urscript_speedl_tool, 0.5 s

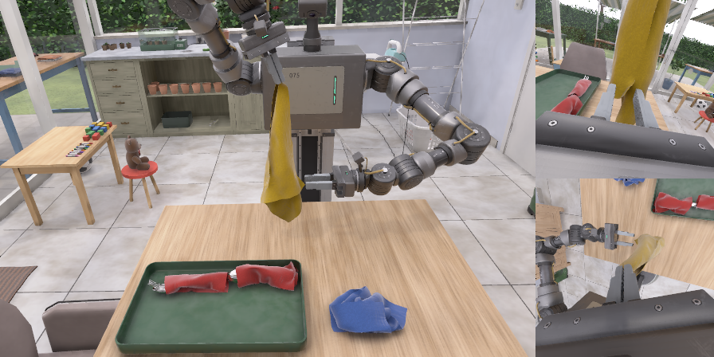R 18 236 960, 34 94 -3, -89 32 -33, 2. L 98 540 963, -100 -1 -1, -1 0 100, 30. Base. Camera 756, -2 48 88, 100 4 0

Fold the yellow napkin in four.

speedl(in_tool([0.000, 0.000, 0.000, 0.00, 0.00, 0.00]), a=5) # right
rq_move(255) # right
speedl(in_tool([-0.001, 0.004, 0.039, 0.00, 0.00, 0.00]), a=5) # left
rq_move(186) # left
set_base([0.000, 0.000, 0.000])
